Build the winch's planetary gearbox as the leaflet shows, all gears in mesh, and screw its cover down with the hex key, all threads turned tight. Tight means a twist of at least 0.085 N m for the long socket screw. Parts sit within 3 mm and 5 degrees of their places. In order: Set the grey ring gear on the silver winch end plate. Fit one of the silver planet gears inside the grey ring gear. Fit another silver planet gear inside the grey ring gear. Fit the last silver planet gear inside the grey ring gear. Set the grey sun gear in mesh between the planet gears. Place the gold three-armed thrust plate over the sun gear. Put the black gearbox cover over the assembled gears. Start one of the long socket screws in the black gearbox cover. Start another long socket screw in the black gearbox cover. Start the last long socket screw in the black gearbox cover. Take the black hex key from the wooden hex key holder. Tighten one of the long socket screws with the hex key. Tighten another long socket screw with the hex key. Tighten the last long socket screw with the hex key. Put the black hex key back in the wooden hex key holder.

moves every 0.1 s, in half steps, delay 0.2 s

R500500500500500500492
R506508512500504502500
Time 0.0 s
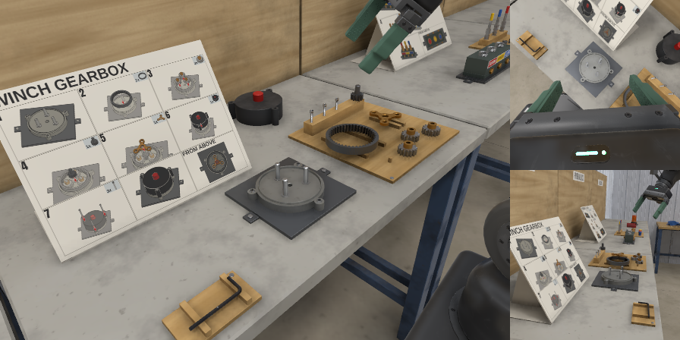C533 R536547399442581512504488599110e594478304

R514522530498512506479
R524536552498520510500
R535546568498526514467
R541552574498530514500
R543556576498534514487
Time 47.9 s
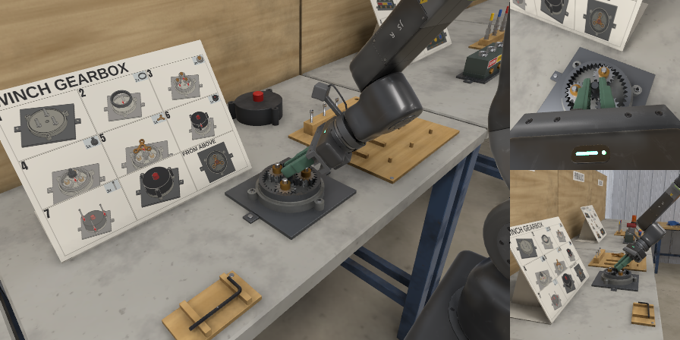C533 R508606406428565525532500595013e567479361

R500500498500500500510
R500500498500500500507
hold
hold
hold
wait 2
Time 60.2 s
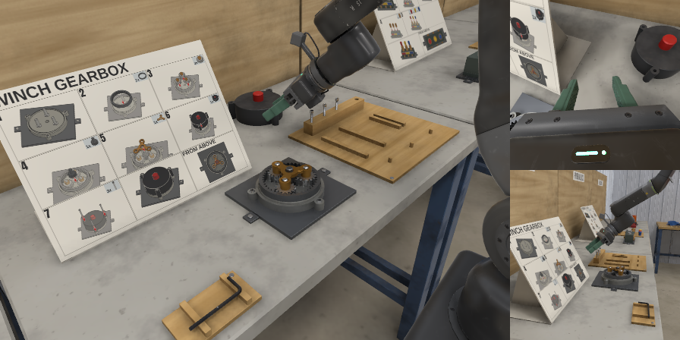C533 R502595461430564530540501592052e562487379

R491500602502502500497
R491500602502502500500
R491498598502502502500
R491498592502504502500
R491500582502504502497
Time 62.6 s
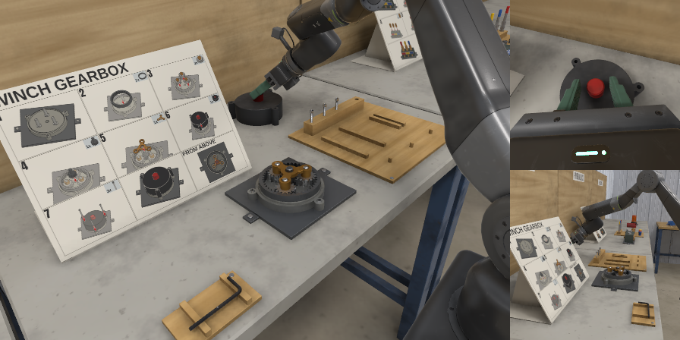C533 R494604503430563533543500590046e553512408

R500498498
R500498498500500500460
R500498496500500500460
R500498496500500500460
hold
R500498498500500500466
hold
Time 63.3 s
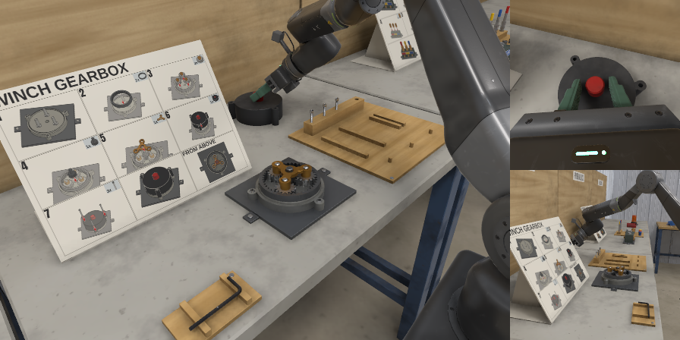C533 R495604503430563533543500590029e553512408

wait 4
R500472498
R500442498
R500416494
R504408488502500500500
R510424468
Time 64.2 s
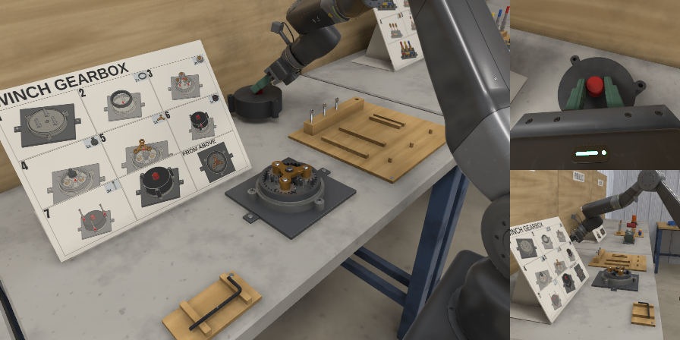C533 R494595503430563533543500590029e554508405

R518450446500498500500
R525474424
R531488410500498500500
R533496402502496500500
R533498398
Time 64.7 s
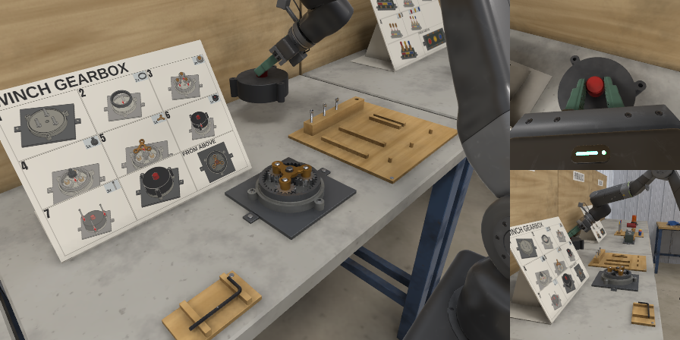C533 R500583487430563533542500591029e560495390

R533498398
R533496398498496500500
R533496396
R529498396500496500500
R523498394500496500500
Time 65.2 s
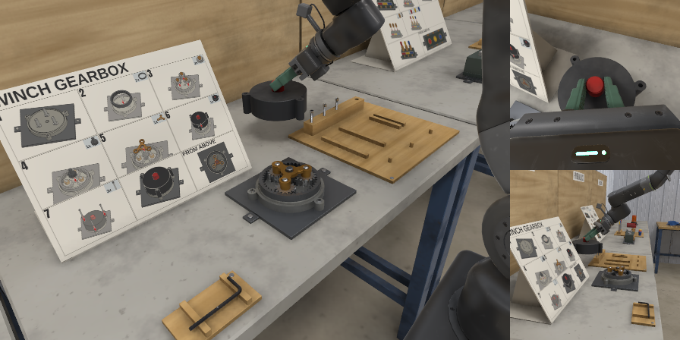C533 R509583459429563531540500592029e567483372

R515498394500496500500
R507500392500494502500
R501500390
R495500392500494500500
R489500394
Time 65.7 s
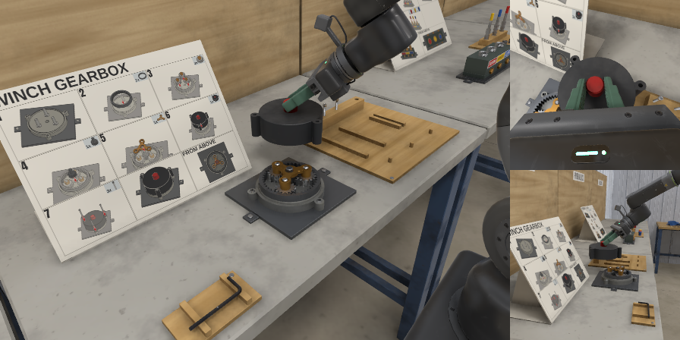C533 R512583430428563529537500593029e573476353

R487500406500496500500
R489504420498494500500
R494522448
R496540474
R498550490
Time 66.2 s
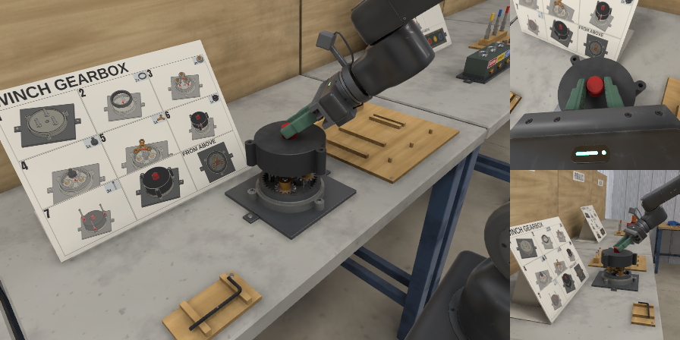C533 R509586407427563525533500595029e577474340

R500546498
R502528500
hold
hold
hold
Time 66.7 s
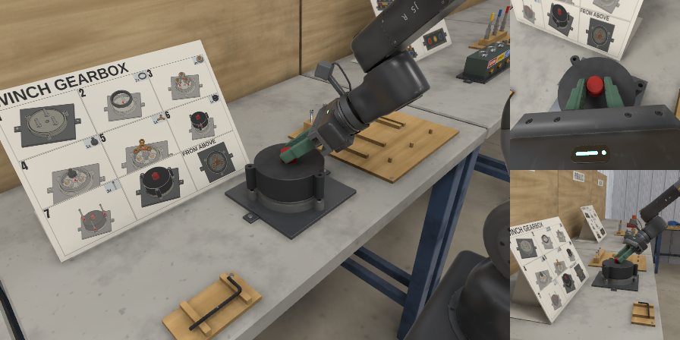C533 R508596406427563525532500595029e572476350

R500502498502500502500
R500506498
R502510498
R502512498
hold
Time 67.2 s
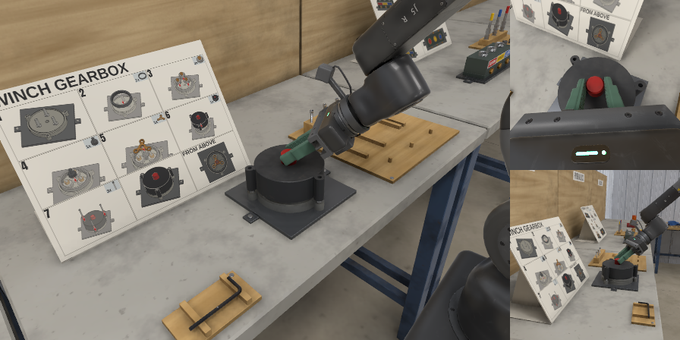C533 R508597406426563525532500595029e571477352

R502500498
hold
hold
R500500498500500500510
hold
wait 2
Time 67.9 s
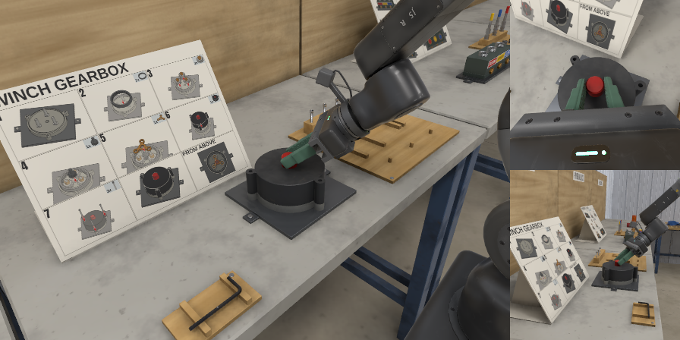C533 R509598406426563525532500595029e570477353

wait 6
R500500500
R500502502
hold
hold
hold
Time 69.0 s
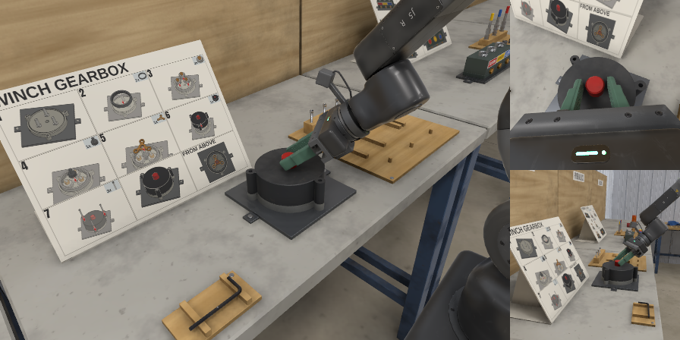C533 R508599406426563525532500595039e570477354

R502472498
R502446500504496498500
R504446508522476492500
R504460522540454486500
R506480532552440480500
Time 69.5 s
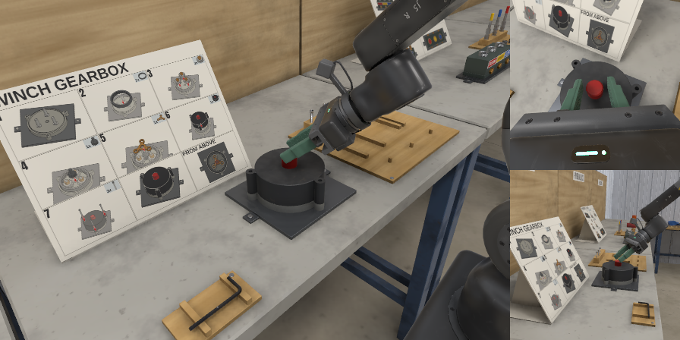C533 R509592407426563525529496596039e574475345

R508494534560432477497
R508500538566426477500
R510502540568422477500
R510504540568420477500
R512502538566418477500
